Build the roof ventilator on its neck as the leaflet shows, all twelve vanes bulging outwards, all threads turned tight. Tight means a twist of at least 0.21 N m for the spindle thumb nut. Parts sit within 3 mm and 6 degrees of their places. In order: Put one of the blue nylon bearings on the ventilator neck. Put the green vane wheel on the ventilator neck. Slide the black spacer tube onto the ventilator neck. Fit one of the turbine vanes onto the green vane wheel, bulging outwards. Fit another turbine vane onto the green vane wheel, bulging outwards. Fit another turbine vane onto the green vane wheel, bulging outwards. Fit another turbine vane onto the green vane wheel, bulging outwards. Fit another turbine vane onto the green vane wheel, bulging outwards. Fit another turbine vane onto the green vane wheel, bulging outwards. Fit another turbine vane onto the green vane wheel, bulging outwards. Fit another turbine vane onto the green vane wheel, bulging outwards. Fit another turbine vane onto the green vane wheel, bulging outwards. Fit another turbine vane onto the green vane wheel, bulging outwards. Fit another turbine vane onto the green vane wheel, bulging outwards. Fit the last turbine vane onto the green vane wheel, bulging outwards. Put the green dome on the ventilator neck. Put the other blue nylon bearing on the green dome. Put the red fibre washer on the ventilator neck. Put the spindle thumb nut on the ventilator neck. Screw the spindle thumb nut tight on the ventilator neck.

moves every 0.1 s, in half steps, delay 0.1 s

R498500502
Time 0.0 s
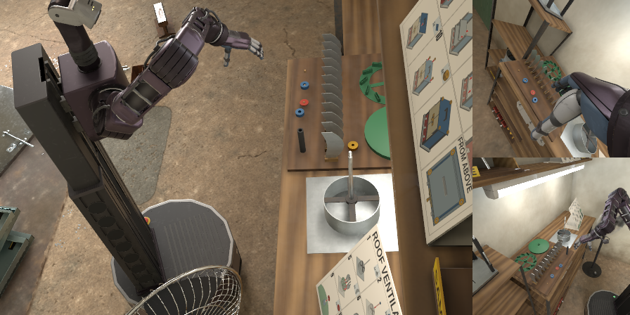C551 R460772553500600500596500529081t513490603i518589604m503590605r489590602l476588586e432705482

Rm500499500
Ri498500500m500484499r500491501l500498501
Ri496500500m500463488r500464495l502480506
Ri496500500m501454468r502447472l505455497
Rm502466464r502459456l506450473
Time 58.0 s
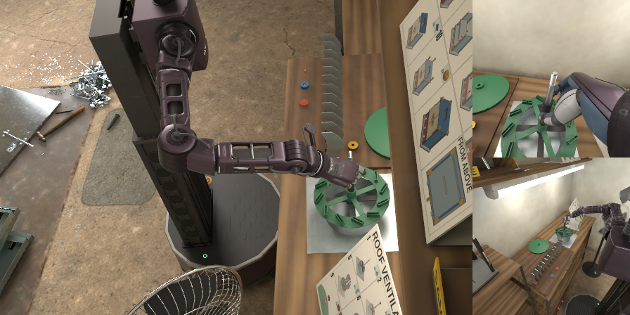C551 R524791458523586545590498457021t513516604i513562605m506537562r492534555l483533550e427740450

R479450489490488495500
R468446500482476492500t500504500i500495500
R461442509472464487500t500503500i500496500
R456444525466454483500t500503500
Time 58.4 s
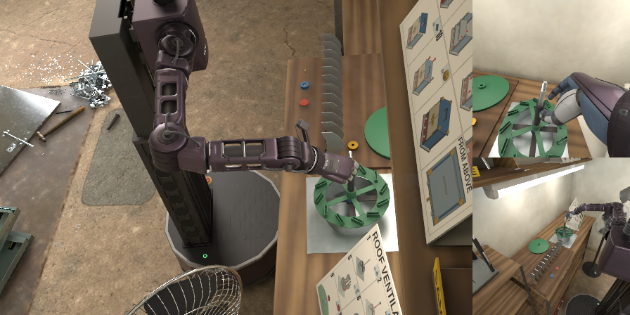C551 R520783455523588541593493464015t513520604i513558605m506537562r492534555l483533550e422738450

R457450544463448482500t500503500
R463460566464448484500t500503500i500495499
R473476581467452487500i499499500
R484490586474460489500t500504499i501495499
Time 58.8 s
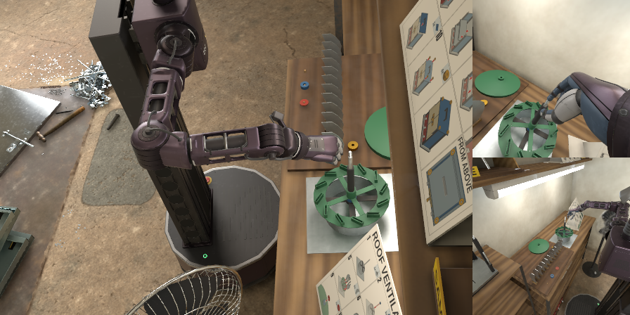C551 R512773462522594527597478497010t513523604i513554605m506537562r492534555l483533550e414735450

R493500576482468492500t499500500i500502500
R498508572484470493500
R499516575482466492500
R500526584476458488500
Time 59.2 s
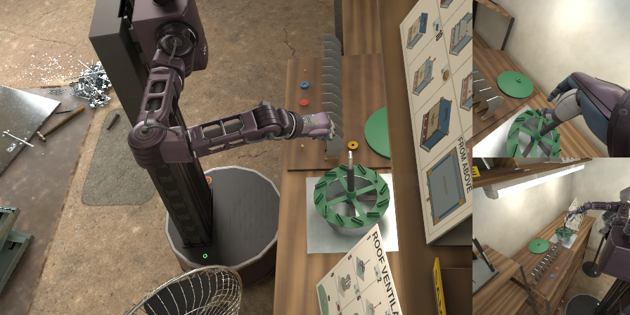C551 R510773476523596518593473524008t513525604i513553605m506537562r492534555l483533550e413735450

R500534584471450486500
R503542574468444484500
R505548562466442483500
R505552552466442483500
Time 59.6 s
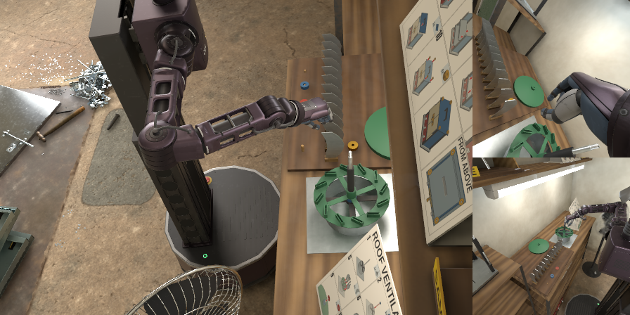C551 R510778490527596508578473556009t512524604i513555605m506537562r492534555l483533550e419736450

R505554545468444483500
R507554540468444483500
R506556538468444483500
R507554536468446483500
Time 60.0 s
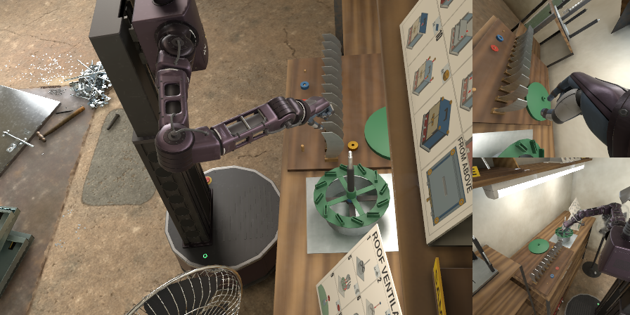C551 R511789499537593499548481586009t512524604i513555605m506537562r492534555l483533550e427740450

R506552532470450484500
R506546526476460488500
R502540516484474493500
R500528511492486495500
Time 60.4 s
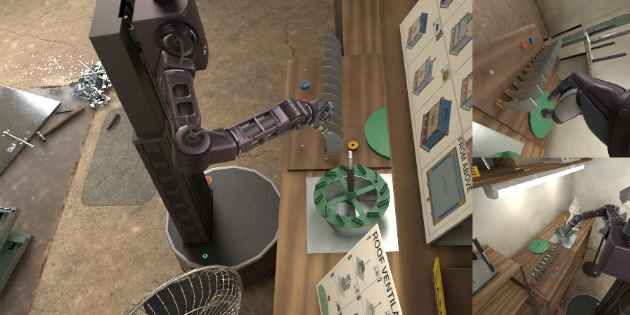C551 R513799504548588496516496599009t512524604i513555605m506537562r492534555l483533550e435744451

R500516504
R499506503
hold
hold
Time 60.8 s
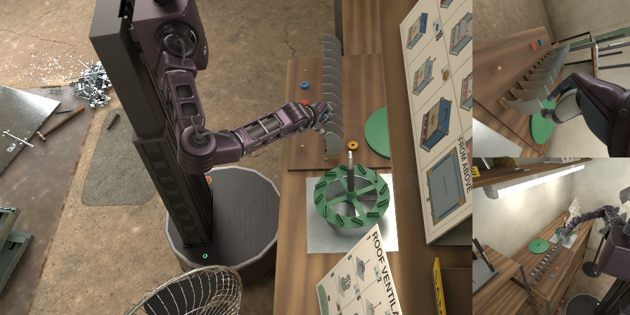C551 R513803505550587495510499600009t512524604i513555605m506537562r492534555l483533550e437746452

hold
R502512499
R503526497t500504500i500496500
R501536497
R500532500t500504500i500496500
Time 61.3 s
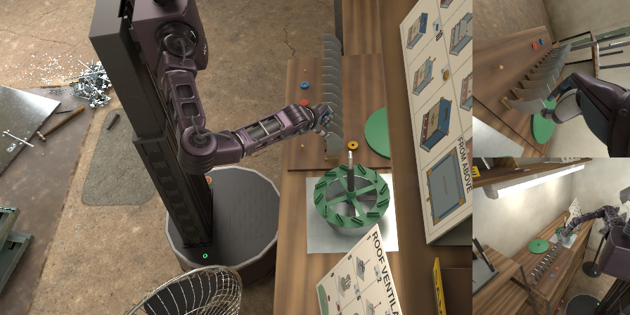C551 R514805505550587495510499599008t512525604i513554605m506537562r492534555l483533550e437746452

R499522503t500504500i500496500
Ri500496500
Rt500504500i501495500
Rt500504500i501495500
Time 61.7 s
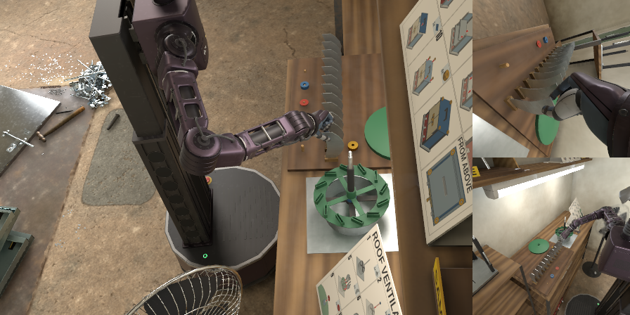C551 R514810504550587495510499599000t513530604i513548605m506537562r492534555l483533550e438748452

Rt500504500i501495500
Rt500504500
Rt500503499i500496499
Rt501507497i501492497m500500498r500500498l500500498
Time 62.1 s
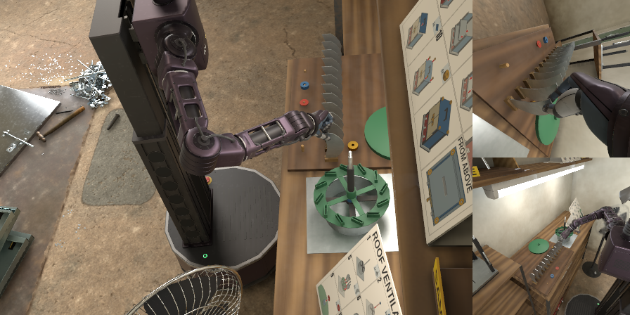C551 R514810504550587495510499599000t512533605i514545606m506537562r492534555l483533550e438748452

Rm500500497
Rt501509497i502491497r500500497l500500498
Rm500500497l500500498
Rr499500498
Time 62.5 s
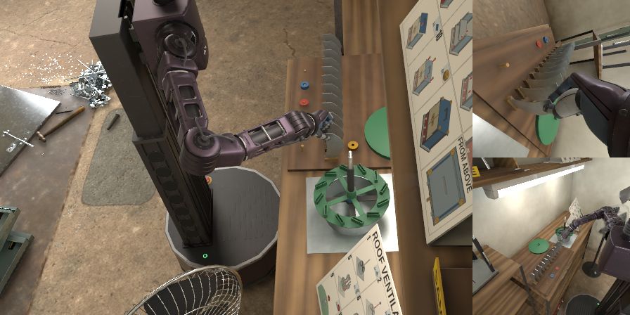C551 R514810504550587495510499599000t513533604i515544606m506537559r492534553l482533548e438748452

Rm500500497r499500498l500500498
R501490502
R501472502m500500498r500500498l500501498
R495454493500506500500
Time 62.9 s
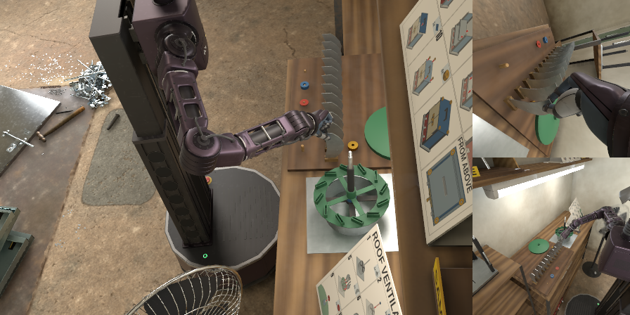C551 R514809504550587495510499599000t513533604i515543606m506537556r491534550l482533546e438748452

R488440479502516499500
R480426459504530499500i500493497m500501499r500501499
R472412440504542499500
R467408425506554498500e407456493
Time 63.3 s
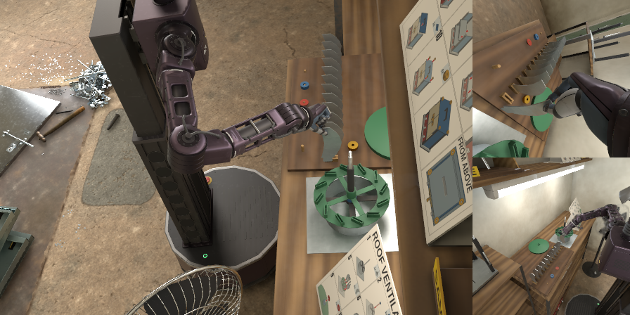C551 R511797499549587490523498597000t512533604i514543605m506537555r492535549l482534544e432743451

R465414410506560498500e401464500
R471430398504562499500
R476452389502562499500
R484474392498558501500
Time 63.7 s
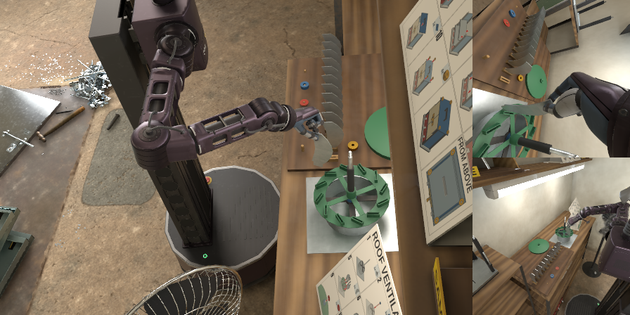C551 R505781480543586475558495581000t512534604i514544605m506538554r492535549l482534544e414736450

R490490407497548499500
R494500423496538500500t503509497r500501499
R494506429496534500500
R495508427496538501500
